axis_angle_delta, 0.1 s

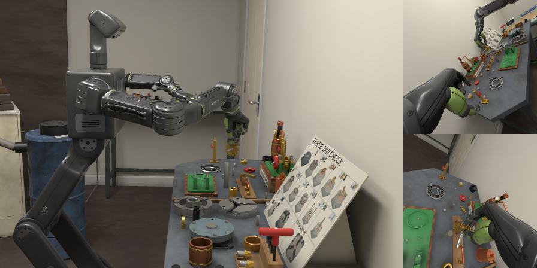R 530 -77 183, 1 -1 -100, 50 86 0, 8, tips 16 35 124, 24 58 126, 6 59 125, -10 42 56, -22 41 51. L 365 333 206, 27 -31 -91, -61 68 -41, 35, tips 15 -13 125, 15 -81 126, 6 -43 74, -10 -40 66, -21 -39 60. Base. Camera 359 -1664 546, 3 98 -21, 100 -3 3

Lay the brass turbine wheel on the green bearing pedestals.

right position: -3.1 -1.6 -0.6; rotation: 0.00 0.03 -1.00 16.0; gripper: 0.0; thumb: 0.2 1.1 -0.4; index: -0.1 -0.5 -0.2; middle: 0.0 -0.4 -0.2; ring: -0.1 0.0 0.1; little: 0.1 -0.1 0.1
left position: 0.0 0.1 0.0; gripper: 3.4; thumb: 0.0 0.0 0.0; index: 0.0 0.0 0.0; middle: 0.0 0.0 0.0; ring: 0.0 0.0 0.0; little: 0.0 0.0 0.0
base: 0.0 0.0 0.0
